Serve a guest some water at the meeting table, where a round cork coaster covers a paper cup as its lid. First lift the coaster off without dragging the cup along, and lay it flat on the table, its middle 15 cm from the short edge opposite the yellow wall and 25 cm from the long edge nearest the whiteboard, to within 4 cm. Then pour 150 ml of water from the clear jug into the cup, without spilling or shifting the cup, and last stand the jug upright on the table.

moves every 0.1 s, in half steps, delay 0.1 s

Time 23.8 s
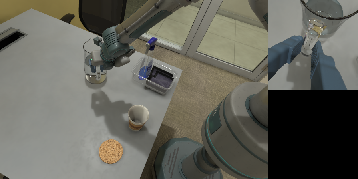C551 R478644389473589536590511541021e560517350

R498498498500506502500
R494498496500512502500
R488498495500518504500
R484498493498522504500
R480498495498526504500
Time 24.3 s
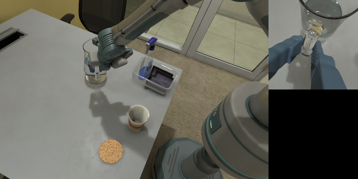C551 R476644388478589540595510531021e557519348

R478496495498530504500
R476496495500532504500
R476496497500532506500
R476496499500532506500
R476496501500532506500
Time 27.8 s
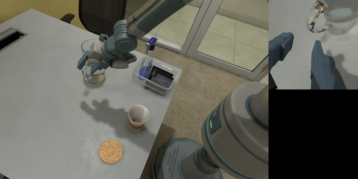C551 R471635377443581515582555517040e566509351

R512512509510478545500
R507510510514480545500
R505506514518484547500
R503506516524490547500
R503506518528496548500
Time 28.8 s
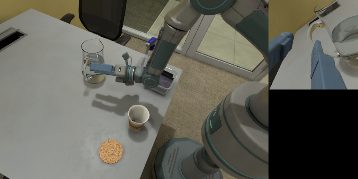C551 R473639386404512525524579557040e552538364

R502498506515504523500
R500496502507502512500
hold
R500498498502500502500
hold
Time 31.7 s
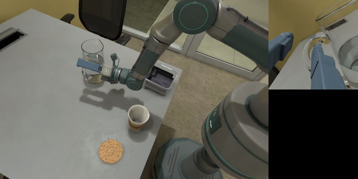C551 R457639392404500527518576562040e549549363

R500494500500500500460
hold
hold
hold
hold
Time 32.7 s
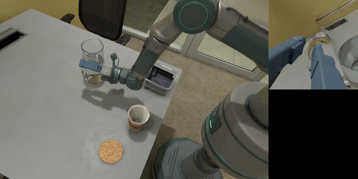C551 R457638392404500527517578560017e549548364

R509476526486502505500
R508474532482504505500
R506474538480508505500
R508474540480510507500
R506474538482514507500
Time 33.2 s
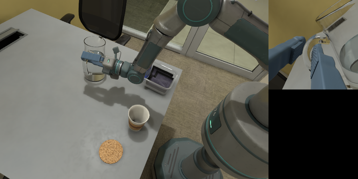C551 R459634400405500530515588546017e552544368

R506476538482514507500
R506474538484516505500
R506468536486518507500
R505460528490518505500
R501452516496516504500
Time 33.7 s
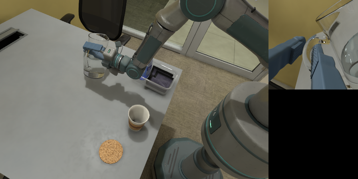C551 R460630410409501542514595528017e553540367

R498450508502514500500
R498456504504512498500
R498468502504508498500
hold
hold
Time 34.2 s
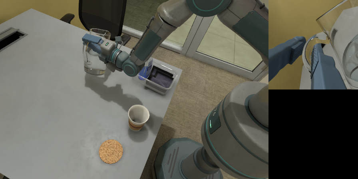C551 R459622412414500551515596525017e553535364

R502490498
hold
R502488498506500496500
hold
R502490496504502496500
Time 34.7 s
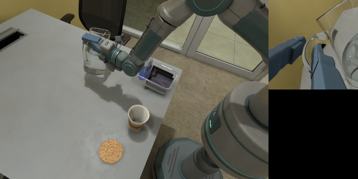C551 R459622412414500551515595526017e553535364

R505490488504506498500
R505490476504512498500
R508490466504518498500
R510488458502522498500
R513488451502526500500
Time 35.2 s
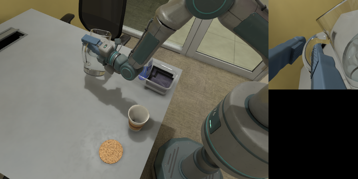C551 R460622408420500559518595525017e551535355

R515488447500530500500
R515490445500532500500
R517488445500532500500
R519488447502530500500
R521490449500530502500
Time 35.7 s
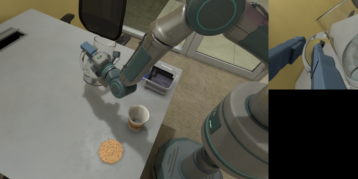C551 R464621395438500579523595518017e547536337

R523490451500530502500
R525490451498530504500
R529488453498530508500
R532488456495528512500
R534490458495528512500
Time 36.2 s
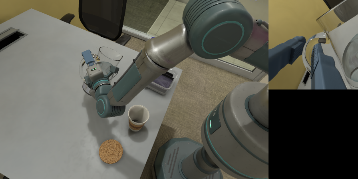C551 R469620382462499592522597510017e545540323

R534490458495528512500
R536492458497528514500
R536494458499526516500
R538498456499526516500
R538500454497526514500
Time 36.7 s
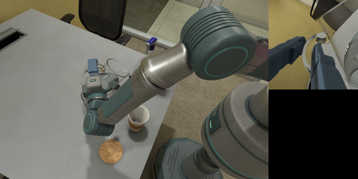C551 R478620371485499599511599503017e545545314

R541502452497526516500
R541504452499526516500
R541506452501526518500
R538506454501524516500
R534504458501522516500
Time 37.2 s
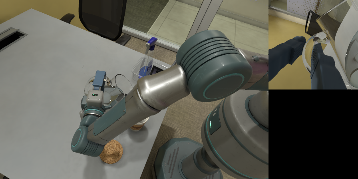C551 R487623358508499600497600501017e544553307

R530500468501518512500
R523500475501514510500
R515496487502508506500
R508494494
hold
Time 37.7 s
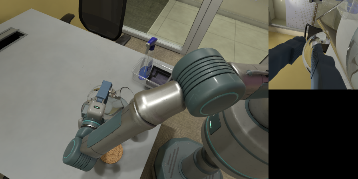C551 R492625351520499598491600503017e544557304

R504492502500500504500
hold
R502490502498500504500
hold
R504490500498500504500
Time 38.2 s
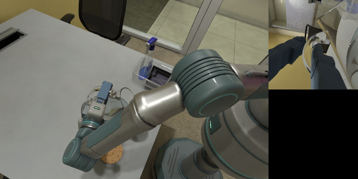C551 R492625351520499598490599503017e544557304

hold
hold
hold
hold
R504490502
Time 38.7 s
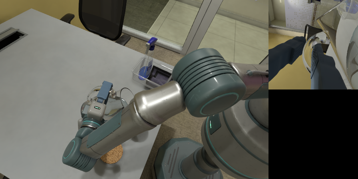C551 R492625351520500598489599503017e544557304

R504490504
hold
hold
hold
hold
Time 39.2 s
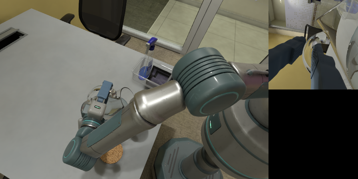C551 R492625351520500598489599503017e544556304

hold
hold
hold
hold
hold
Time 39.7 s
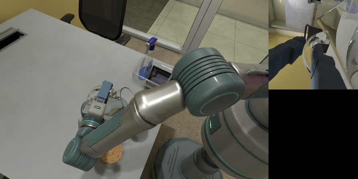C551 R492625351520500598489599503017e544556304

hold
hold
hold
hold
hold
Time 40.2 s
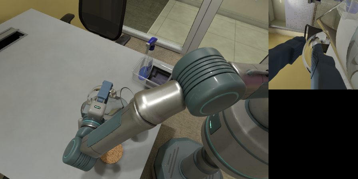C551 R492625351520500598489599503017e544556304

hold
hold
hold
hold
hold
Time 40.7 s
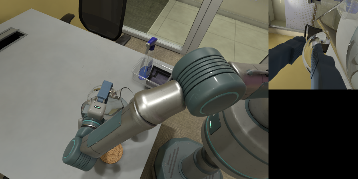C551 R492625351520500598489599503017e544556304

hold
hold
hold
hold
hold
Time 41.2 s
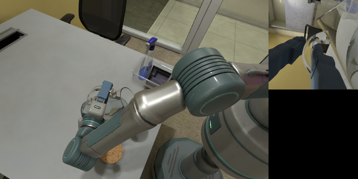C551 R492625351520500598489599503017e544556304

hold
hold
hold
hold
hold
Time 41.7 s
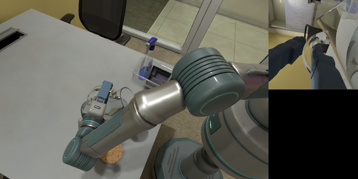C551 R492625351520500598489599503017e544556304

hold
hold
hold
hold
hold
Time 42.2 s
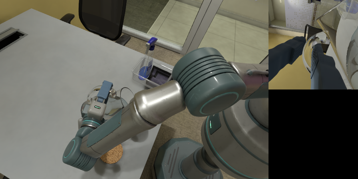C551 R492625351520500598489599503017e544556304

hold
hold
hold
hold
hold
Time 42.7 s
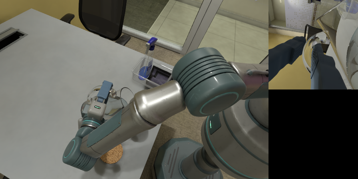C551 R492625351520500598489599503017e544556304

hold
hold
hold
hold
hold
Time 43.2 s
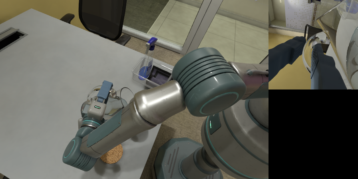C551 R492625351520500598489599503017e544556304

hold
hold
hold
hold
hold
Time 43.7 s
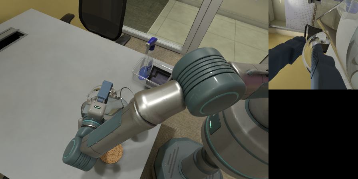C551 R492625351520500598489599503017e544556304

R504492500500500504500
R506492498500500506500
R508492498500500508500
R508492496499500510500
R510492497501500514500
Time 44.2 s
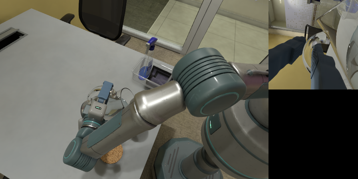C551 R493625351520500598486599503017e544556304

R510490495501500516500
R514484497501500518500
R514478497501502518500
R516476497503502518500
R516478497503502516500
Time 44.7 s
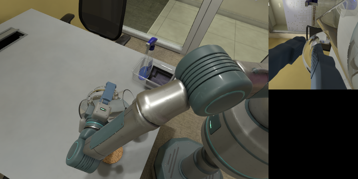C551 R495624350520500598474596505017e545553303

R514480499501500516500
R512480501501500516500
R510482501
R508486500501500510500
hold
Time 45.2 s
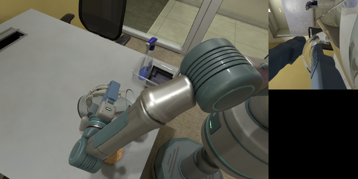C551 R497621349520500598466594507017e546549303

hold
hold
hold
R504492500500500506500
hold
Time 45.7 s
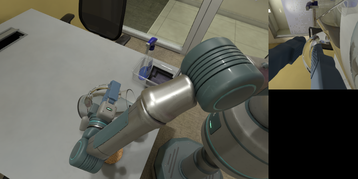C551 R497621349520500598465593507017e546549303

hold
hold
R502490502
hold
hold
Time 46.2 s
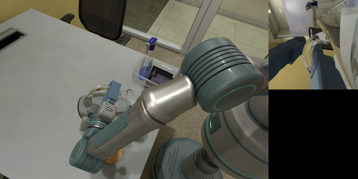C551 R497621349520500598465593507017e546549303

hold
R504492500500500506500
hold
hold
hold
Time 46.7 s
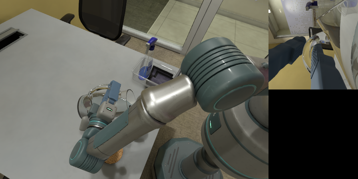C551 R497621349520500598464593507017e546549303

hold
hold
hold
hold
hold
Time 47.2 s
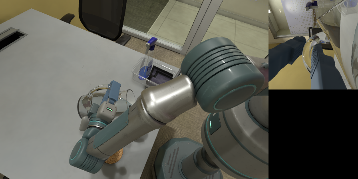C551 R497621349520500598464593507016e546549303

hold
R502492502500500504500
R498494502500500502500
R496498504498500498500
R492502504496500494500
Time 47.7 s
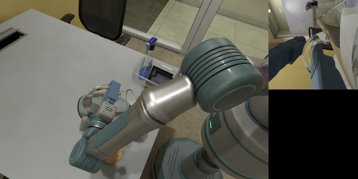C551 R497621349520500598466594507016e545550303

R492506504497500490500
R490508503497500490500
R492506504498500492500
R494502504498498492500
R496498502498498494500
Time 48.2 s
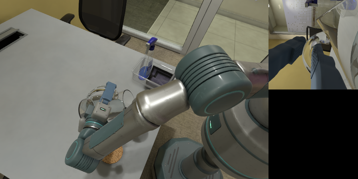C551 R494625350521500598477597505016e544556303

R498496500
R500494500498500502500
hold
hold
R504490502500500502500
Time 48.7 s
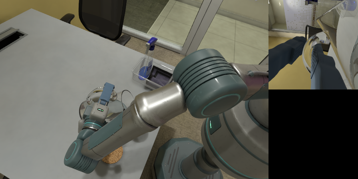C551 R493626350520500598481598504016e544556303

hold
hold
hold
hold
hold
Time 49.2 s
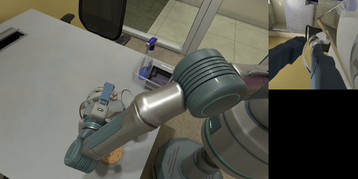C551 R493626350520500598481598504016e544556303

hold
hold
hold
hold
hold
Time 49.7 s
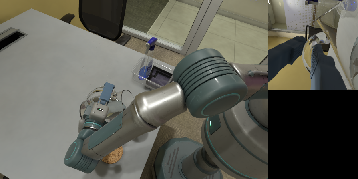C551 R493626350520500598481598504016e544556303

hold
hold
hold
hold
hold
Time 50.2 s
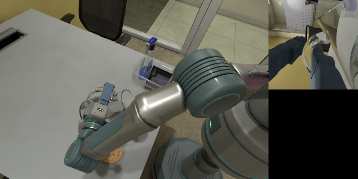C551 R493626350520500598481598504016e544556303

hold
R500488504498498500500
R498486508498496496500
R497482512496494492500
R495480516497490488500
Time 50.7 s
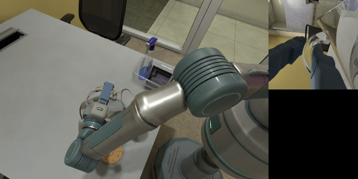C551 R492625351519500598484599503016e544555304

R493478520497488482500
R491480522497486480500
R491482522497486478500
R489486521497484478500
R491492520497484476500
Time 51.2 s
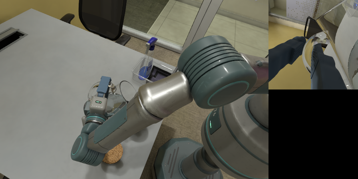C551 R490622356507499600502600500016e545549306

R491496520497484474500
R493500518499484474500
R493504518501482476500
R497508516501482478500
R501512516499484480500
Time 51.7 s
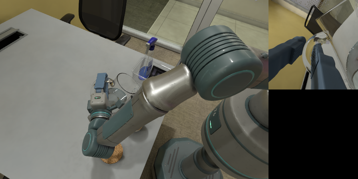C551 R487624361492499600522597503016e545546308

R495518510499490482500
R486520503501494482500
R474520497501498480500
R468514494501500476500
R466510496501500474500
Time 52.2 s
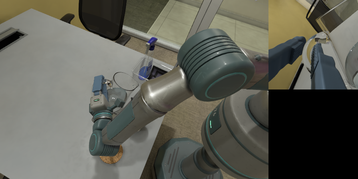C551 R483630362486499599536593506017e544552308

R466512496501498476500
R468514496501498476500
R468518494503498476500
R470518496503498478500
R474518497503498480500
